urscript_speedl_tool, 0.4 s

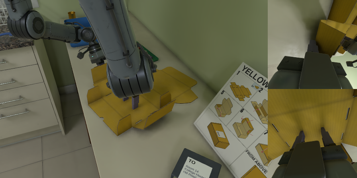R -23 646 705, 0 100 0, 62 0 -78, 60. L -150 609 864, 32 86 -39, 54 -50 -67, 0. Base. Camera 1461, -1 63 78, 100 1 0

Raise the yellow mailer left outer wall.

speedl(in_tool([0.000, 0.000, 0.000, 0.00, 0.00, 0.00]), a=5) # right
rq_move(92) # right
speedl(in_tool([0.002, 0.098, 0.004, 0.61, 0.00, 0.01]), a=5) # left
rq_move(254) # left
set_base([0.000, 0.000, 0.000])
